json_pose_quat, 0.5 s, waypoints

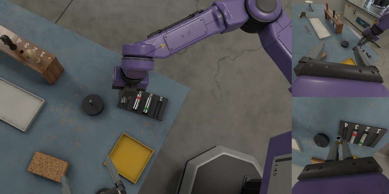R 586 -154 929, 17 18 -97, -93 -30 -22, 17. L 575 95 1082, 65 -65 -40, -71 -70 -2, 94. Camera 444 73 1700, 9 -29 -95, -95 -32 0
{"right": {"position": [0.586, -0.154, 0.929], "rotation": [0.124, -0.807, 0.577, -0.019], "gripper": 0.017}, "left": {"position": [0.575, 0.095, 1.082], "rotation": [0.203, 0.769, -0.327, 0.510], "gripper": 0.094}}

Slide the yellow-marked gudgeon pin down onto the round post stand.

{"right": {"position": [0.613, -0.135, 0.958], "rotation": [0.079, -0.887, 0.381, -0.249], "gripper": 0.000}, "left": {"position": [0.574, 0.095, 1.082]}}
